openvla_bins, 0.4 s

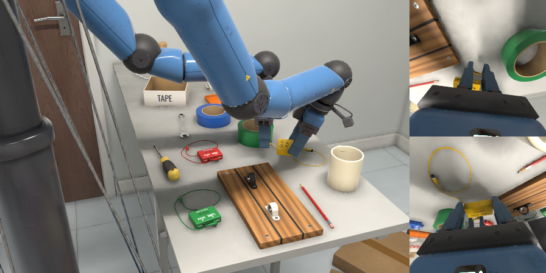R 248 23 1131, -35 78 51, -22 46 -86, 64. L 172 13 1166, 6 88 46, 22 -47 86, 22. Base. Camera 625, -1 -88 -48

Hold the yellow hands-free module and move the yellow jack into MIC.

128 128 128 128 128 128 148 125 135 115 128 128 128 0 128 128 128
